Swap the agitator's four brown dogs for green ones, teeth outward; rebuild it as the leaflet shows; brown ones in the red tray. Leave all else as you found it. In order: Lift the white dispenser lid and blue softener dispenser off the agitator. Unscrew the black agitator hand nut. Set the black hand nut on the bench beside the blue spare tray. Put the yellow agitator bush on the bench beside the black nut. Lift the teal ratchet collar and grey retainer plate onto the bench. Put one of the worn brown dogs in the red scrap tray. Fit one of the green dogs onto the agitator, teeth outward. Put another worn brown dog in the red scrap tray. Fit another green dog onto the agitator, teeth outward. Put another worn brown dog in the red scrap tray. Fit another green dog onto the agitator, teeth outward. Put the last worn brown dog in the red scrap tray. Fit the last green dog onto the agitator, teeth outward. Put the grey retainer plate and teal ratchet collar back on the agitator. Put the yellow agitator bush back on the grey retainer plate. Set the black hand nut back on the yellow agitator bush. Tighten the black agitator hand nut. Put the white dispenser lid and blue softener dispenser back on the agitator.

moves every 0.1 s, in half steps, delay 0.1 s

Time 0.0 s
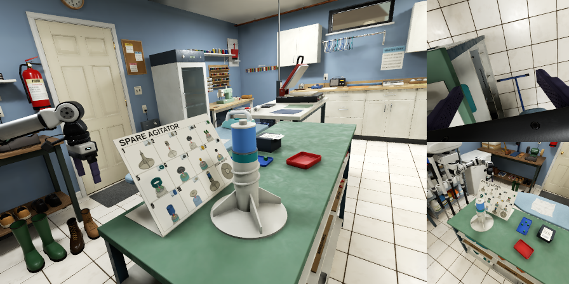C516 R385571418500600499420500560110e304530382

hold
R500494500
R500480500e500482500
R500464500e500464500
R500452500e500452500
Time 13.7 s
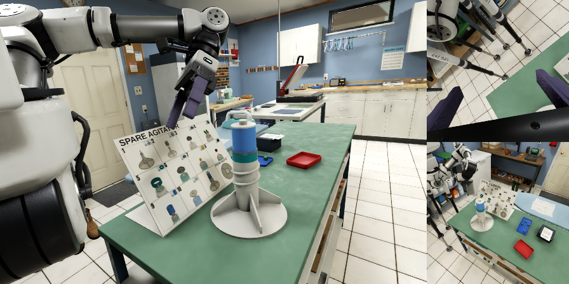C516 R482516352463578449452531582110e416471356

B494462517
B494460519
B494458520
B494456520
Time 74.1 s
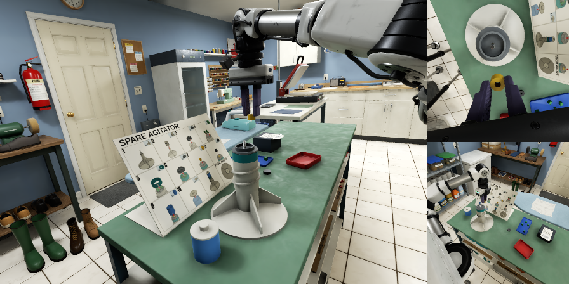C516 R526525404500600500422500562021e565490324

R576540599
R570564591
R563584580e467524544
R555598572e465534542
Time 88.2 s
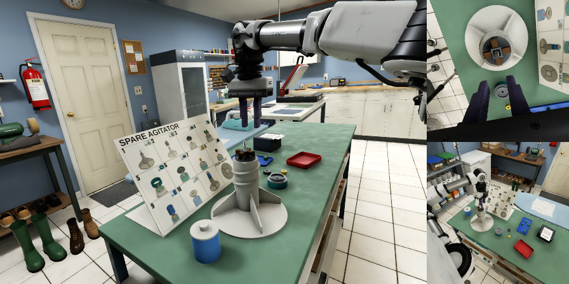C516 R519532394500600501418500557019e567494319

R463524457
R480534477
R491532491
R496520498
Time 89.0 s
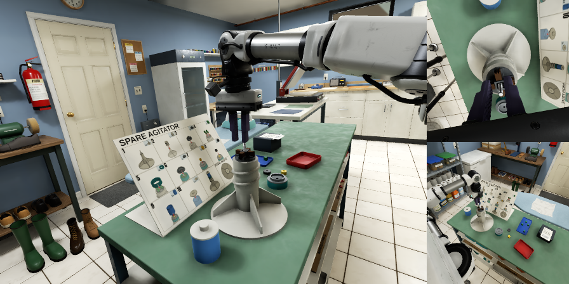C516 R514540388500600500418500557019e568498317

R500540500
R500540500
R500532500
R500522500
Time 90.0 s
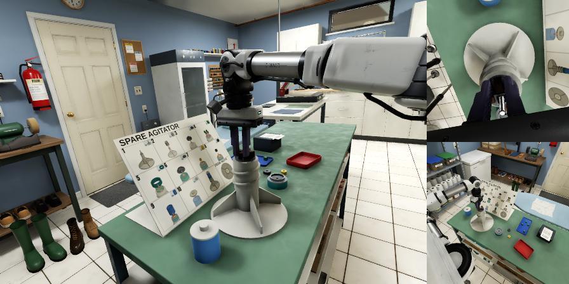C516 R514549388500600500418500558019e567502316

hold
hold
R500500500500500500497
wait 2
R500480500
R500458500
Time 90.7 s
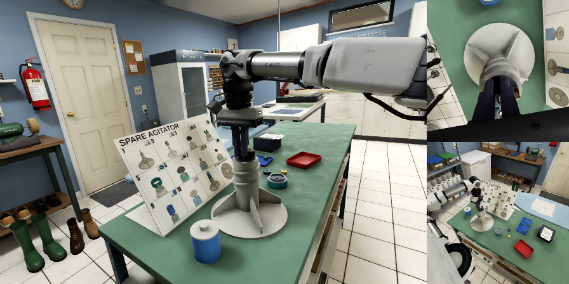C516 R514549388500600500418500558010e567501316

R502434502500502500500
R508424507
R521434521500506500500
R539456539500512500500e497480514
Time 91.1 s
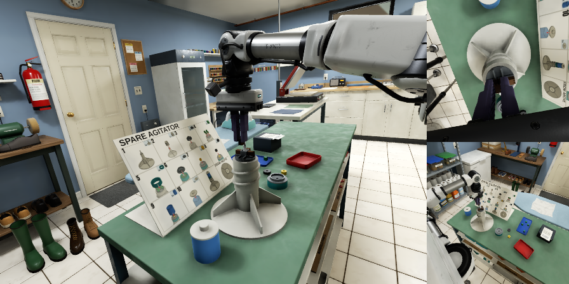C516 R515535389500600500419500559010e568494318

R560480560500520500500e489492517
R575496577500524500500
R586508590500526500500
R588518590500528500500
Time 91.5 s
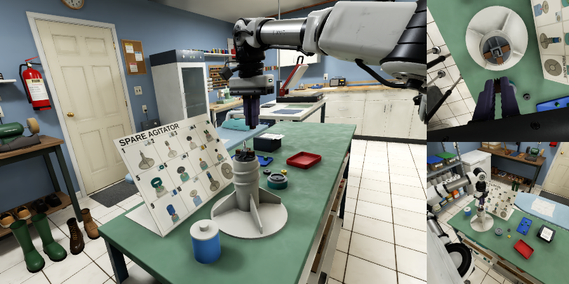C516 R528531402500600500428500570010e565492323

R588528590500528500500
R586538588502528498500
R584548586502528498500e462516560
R583554584500528498500
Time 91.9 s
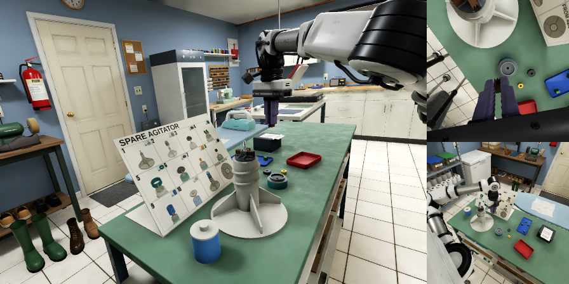C516 R546538421500600500444500583010e558493334

R582556586500528500500
R582554586502528500500
R583554584502528500500
R581556582500530498500e469520600
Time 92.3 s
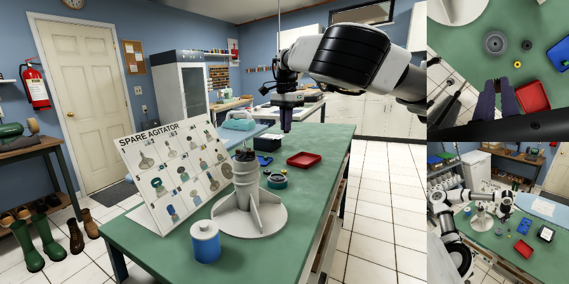C516 R564549438500600500462500592010e551495351

R581556584500528500500e473524608
R582556586502528500500
R583554584502528500500
R583554584502528498500
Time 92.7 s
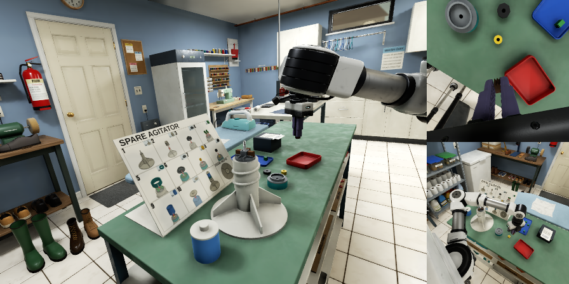C516 R581561456500600500482500598010e547499375

R581556584500528500500
R579560579500526500500
R566568567502520500500
R549576549502514498500
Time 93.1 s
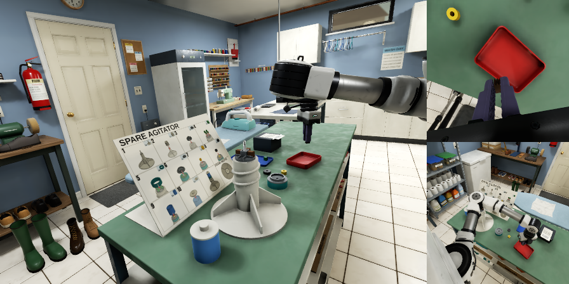C516 R598573472500600499501501600010e549505399

R528568530502508500500e507544545
R513550515
R504526506
hold
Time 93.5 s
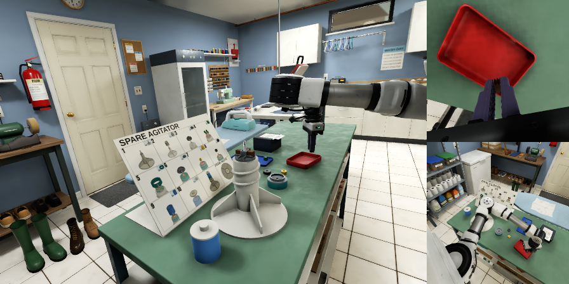C516 R603586478500600500506500600010e550511406

hold
hold
R502518502
R502538502
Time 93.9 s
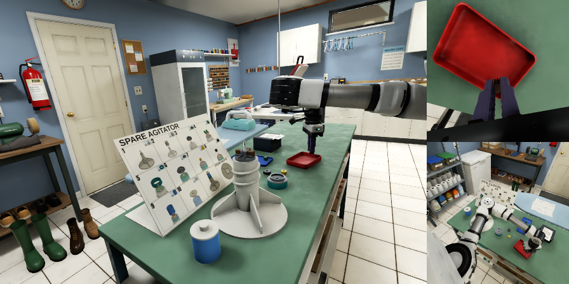C516 R603588478500600501506499600010e550512406

R502544502
R500536502
R500520502
hold
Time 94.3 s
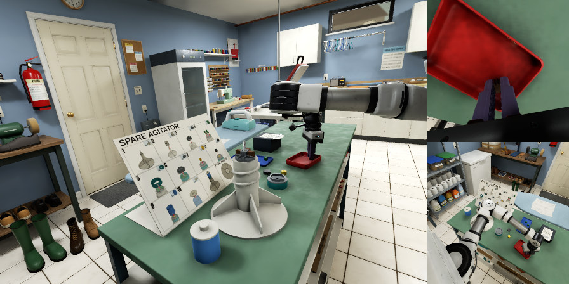C516 R603595479500600501506499600010e551516408

hold
R500504500498500498508
hold
hold
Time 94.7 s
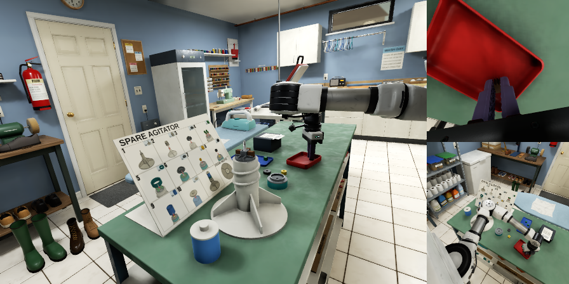C516 R603595479500600500506500600016e551516408

hold
R500488498
R500466498
R496446500500502500500
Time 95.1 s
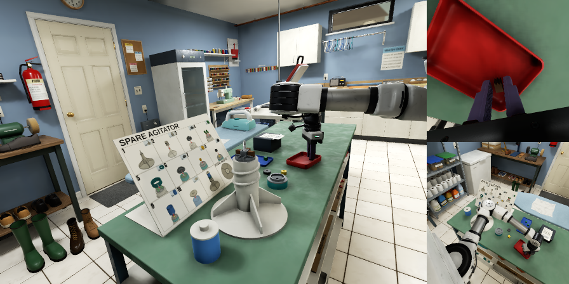C516 R603592478500600500506500600018e550515407

R486434503500506500500
R463442508500516502500
R433464514500526502500
R406486520500538500500
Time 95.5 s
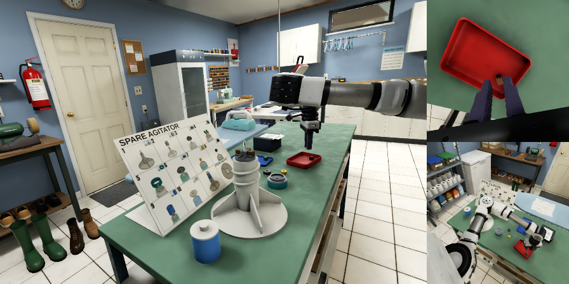C516 R596581480500600500517500599018e550509403

R382496524500546500500
R372500525500550500500
R370500525500552500500
R382504522500548500500
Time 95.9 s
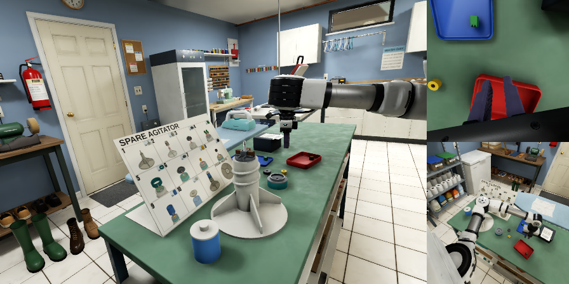C516 R570580485501600500549500587018e548511398

R403508518500540502500
R433518514500528502500
R463530508500516502500
R486530503
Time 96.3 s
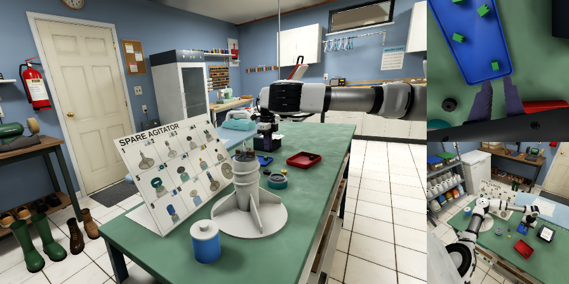C516 R555584488501600500567500574018e547515399

R496516502
hold
hold
hold
R500512502
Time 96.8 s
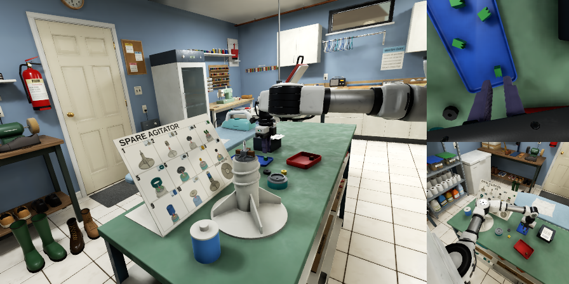C516 R555586488500600500567500574018e547516399

R500524504
R502532504
R500532502
R500528500
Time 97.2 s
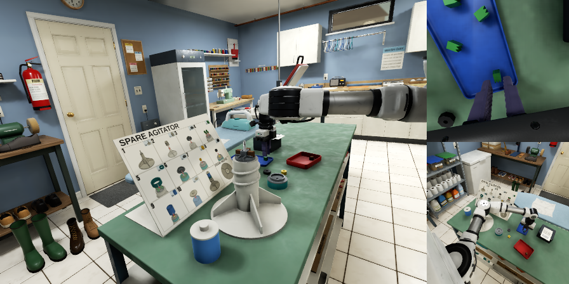C516 R555592489500600500567500574018e548519400

R500520500
R500510500
hold
hold
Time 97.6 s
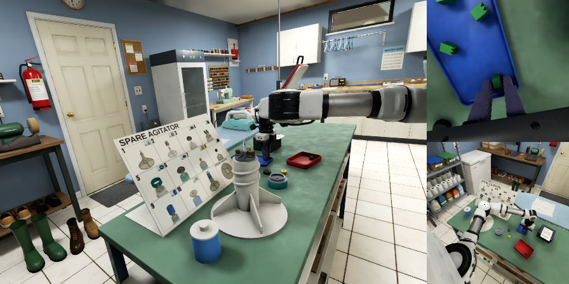C516 R555595489500600500567500574018e548520400

R500500500500500500491
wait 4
R500500500500500500497
hold
hold
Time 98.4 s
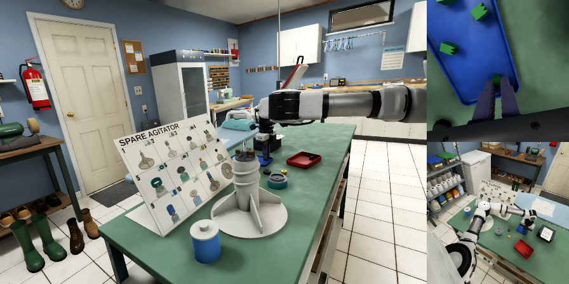C516 R555595489500600500567500574010e548520400

R500478500e498500494
R498454496500502500500e499484492
R493426482500508500500
R486410465500516500500
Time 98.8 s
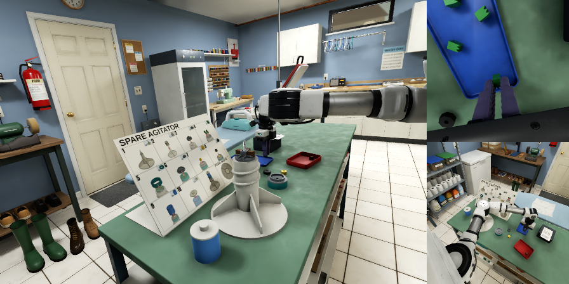C516 R554586487500600500569500573010e547517398

R474404438500526500500
R466416414500536500500
R459422401500542500500
R459426397498546500500
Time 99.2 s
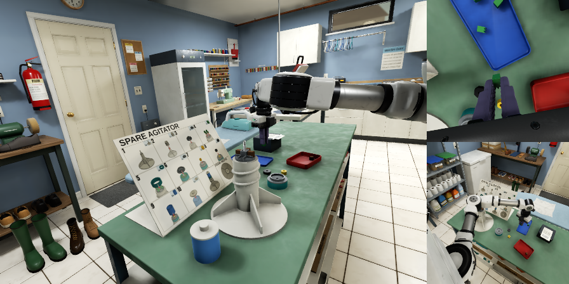C516 R548568472500600501584500554010e545507381

R459426395498546500500
R457428395498544500500
R457428395498544500500
R457428397498546500500
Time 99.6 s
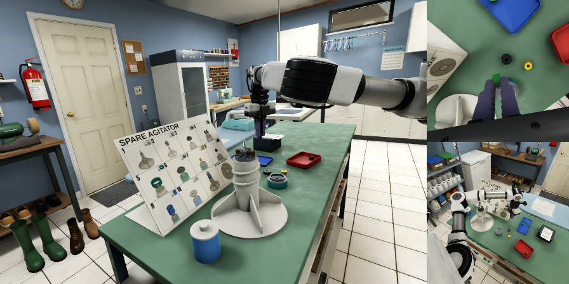C516 R539552450500600501597500525010e547501360

R459426397498546500500
R459426395498544498500
R457430393498544498500e531474422
R455438391498546500500e537470424
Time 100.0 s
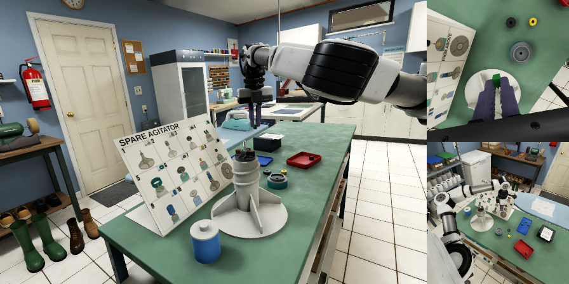C516 R530537428500600501600500492010e553497342

R454452387498546500500e537484426
R452468382498546500500e541490427
R450480380498544500500e545488429
R454494383498542500500e540502437
